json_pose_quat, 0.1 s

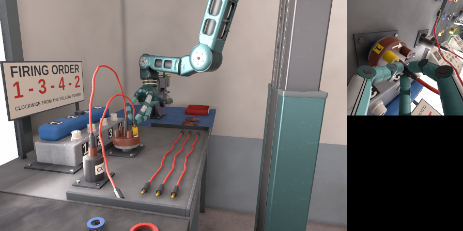R 400 -21 919, 14 77 -63, 32 57 76, 12, tips 0 -12 151, 13 8 151, -14 8 151. Base. Camera 98 814 1130, 19 -96 -22, -98 -19 2
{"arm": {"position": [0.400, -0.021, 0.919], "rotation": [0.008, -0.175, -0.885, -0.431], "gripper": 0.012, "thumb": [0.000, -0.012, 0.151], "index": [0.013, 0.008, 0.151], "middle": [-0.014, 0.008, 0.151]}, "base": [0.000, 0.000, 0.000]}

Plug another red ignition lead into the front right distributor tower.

{"arm": {"position": [0.400, -0.020, 0.917], "rotation": [0.009, -0.179, -0.903, -0.390], "gripper": 0.000, "thumb": [0.000, -0.011, 0.150], "index": [-0.001, 0.005, 0.145], "middle": [0.001, 0.003, 0.143]}}
